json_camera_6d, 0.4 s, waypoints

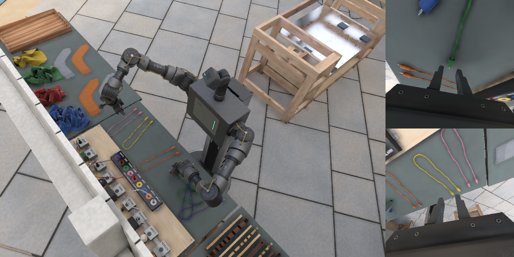R -465 -112 1839, 20 40 89, -49 -75 45, 27. L -131 281 1853, -43 23 87, -64 61 -47, 30. Base. Camera 1745, 9 -56 -83
{"right": {"position": [-0.465, -0.112, 1.839], "rotation": [-0.848, 0.528, -0.041, -0.488, -0.750, 0.447], "gripper": 0.027}, "left": {"position": [-0.131, 0.281, 1.853], "rotation": [0.640, 0.760, 0.110, -0.638, 0.606, -0.475], "gripper": 0.030}, "base": [0.000, 0.000, 0.000]}

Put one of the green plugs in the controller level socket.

{"right": {"position": [-0.466, -0.111, 1.839], "rotation": [-0.848, 0.528, -0.041, -0.488, -0.750, 0.446], "gripper": 0.027}, "left": {"position": [-0.137, 0.297, 1.879], "rotation": [0.639, 0.762, 0.109, -0.636, 0.603, -0.482], "gripper": 0.024}, "base": [0.000, 0.000, -0.001]}
